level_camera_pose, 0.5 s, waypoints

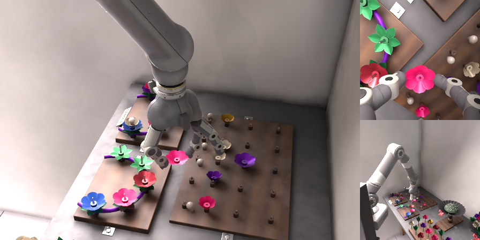R -9 676 749, 5 100 2, 89 -5 45, 43, tips 0 -34 176, 30 107 170, 0 32 178, -30 96 176. Base. Camera 1565, 0 61 79, 100 0 0
R498669437505600502589495545043t500500500i500500500m500500500r500500500 B500500500

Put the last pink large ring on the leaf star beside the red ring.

R477666442504600501596496529029t500506499i500490505m500491498r500498500
